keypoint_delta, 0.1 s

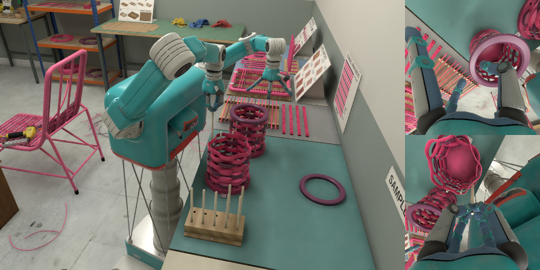R 49 558 1052, 2 100 2, -83 0 55, 1, tips 0 -6 122, 6 0 122, 0 8 123, -9 0 122. L 309 599 1272, 0 100 -1, -21 -1 -98, 39, tips 0 26 123, 95 0 110, 0 -26 123, -95 0 109. Base. Camera 880, 1 54 84, 100 -2 0

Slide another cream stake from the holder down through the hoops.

R500531499496500503504500498t499519486i474502480m498470476r529502477 L500500500499500495501500504t500501500i502500498m500500500r498500498
